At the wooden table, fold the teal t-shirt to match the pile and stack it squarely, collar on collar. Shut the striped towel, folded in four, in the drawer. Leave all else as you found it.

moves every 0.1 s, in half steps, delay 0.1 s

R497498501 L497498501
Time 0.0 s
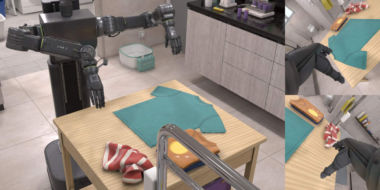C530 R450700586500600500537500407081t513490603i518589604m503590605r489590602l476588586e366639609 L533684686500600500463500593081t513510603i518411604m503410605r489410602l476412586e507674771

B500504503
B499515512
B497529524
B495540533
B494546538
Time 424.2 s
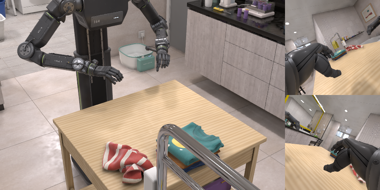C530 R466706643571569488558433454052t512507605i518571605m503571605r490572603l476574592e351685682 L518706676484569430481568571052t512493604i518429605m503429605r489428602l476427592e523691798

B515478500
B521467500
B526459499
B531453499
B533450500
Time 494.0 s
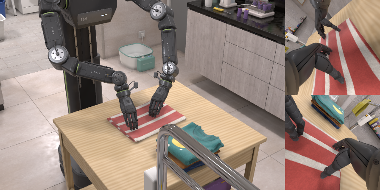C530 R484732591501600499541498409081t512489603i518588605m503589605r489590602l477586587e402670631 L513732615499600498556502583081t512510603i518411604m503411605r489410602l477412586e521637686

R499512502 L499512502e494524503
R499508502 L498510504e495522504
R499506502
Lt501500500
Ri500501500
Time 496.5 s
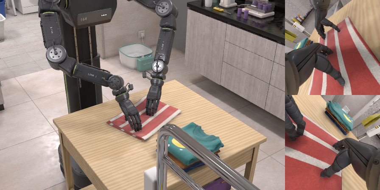C530 R486734591501600498564498423081t514491603i518590604m503590605r489590602l477587586e400669629 L507734622500600497531503595081t513515600i518417605m504411605r489410602l477412586e527635692

R505504503500474500500t498503500 L476504524502476501500m500500501
R506504505500474500500t498502500 L476504524502476501500i500506501
R506502505500472500500 L474504525502474501500e503508506
R506502505500472500500m500500501 L472504524502472501500i500506501e508516515
R508502506500470500500i500499500 L471504525503472499500e509524518
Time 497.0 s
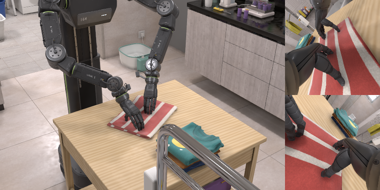C530 R487734591502600498577498436081t513492603i518589604m503590605r489590602l477587586e400667627 L502734626500600497513503599081t513515600i517419606m503411606r489410602l477412586e528634693

R509502509500470500500 L471504525503470499500i500505501e508532523
R510504512500468500500i500498500 L468504526503470499500t499500500e508534524
R510504512500468500500i500497501 L468504526502468501500m500500499
R511504513502466501500i500496501m501500500 L468504526502468501500
R510502515502466501500i500495502 L467504523502468501500t501500500
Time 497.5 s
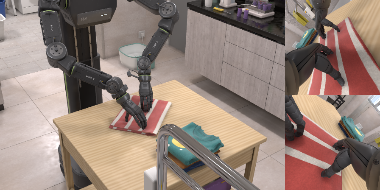C530 R489734593502600499588498453081t512492603i518587604m503590606r489590602l477587586e401665626 L497734630500600497492503600081t512514600i517420606m503410605r489410602l477412586e530640698

R511502517502466501500t500502500i500494502 L466504523502468501500
R510504519500466500500i500494502 L466504523502468501500m500500501
R510504519500466500500i500494501m501501500 L466504523502468501500
R511504522500468500500t501501501 L466504521503468499500
R510504523502468501500 L466504521503470499500e478522486
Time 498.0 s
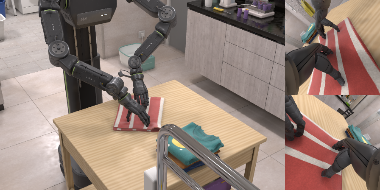C530 R492734596502600499597498474080t512493603i517583606m503589606r489590602l477587586e403663625 L491734634500600497470503595081t512514600i517420606m503410605r489410602l477412586e529645699

R509504525502468501500i501496501m501502500 L467504519503470499500e476522485
R509504525502468501500i501496501m501503499 L467504519502470501500e476520485
R511504526500468500500t502502500i501495501 L468504517502468501500t501500500
R510504528500468500500 L468504517502468501500
R511504531499468502500m500503500 L468504517502468501500m500501500e470518480
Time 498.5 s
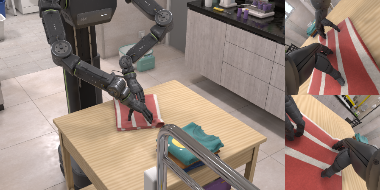C530 R494734600502600500600498495081t512492603i517581606m504589605r489590602l477587586e406662626 L485734637501600497450503587081t512514600i517420606m503410605r489410602l477412586e525650696

R509504530499468502500m500503500 L469504515502470501500e470516480
R507504529501470503500i501496501 L469504515502472501500m500502500e471516482
R507504529502472501500i501495501m500503500 L472504515502474501500
R505504530502474501500 L474504516502476501500
R503504529500478500500m499504500 L476504515502480501500e474502477
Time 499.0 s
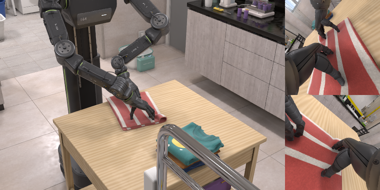C530 R496734604502600500599498515080t513493603i517580606m504589605r489590602l477587586e410663628 L479734639502600497434503575081t512514600i517420606m503410605r489410602l477412586e519653693

R501504528500482500500t502501500 L478504516502482501500e472486467
R499504520499486502500 Le479480471
R498504512m499503499
hold
Rt501501501 Li500504501
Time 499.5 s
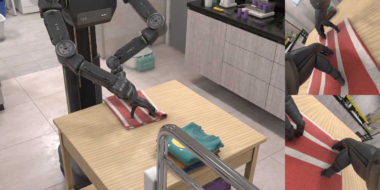C530 R496734608502600500597498525080t513493603i517580606m503590605r489590602l477587586e411663628 L476734640502600497427503569081t512514600i517420606m503410605r489410602l477412586e515652689

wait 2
Rt501501500m500502500
Rm500501500
Li500503500
Ri501497501
Li500502500m500502501
hold
Li500503501
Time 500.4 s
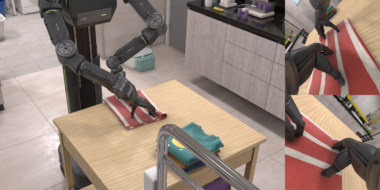C530 R496734608502600500597498525080t513493603i517580607m503591605r489590602l477587586e411663629 L476734641502600497427503569081t513514601i518419606m503410605r489410602l477412586e515652688

Ri501498500m500500499
hold
Ri501499500
Rm500500501
hold
Ri502499500 Li500502500
hold
Rm500499500 Li499501500
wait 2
Ri500498500 Lm500502500
Lt499500500
Rt502500500i500498501
Ri500497501 Li500502500
hold
Ri500497501m500499501
Lt501500500
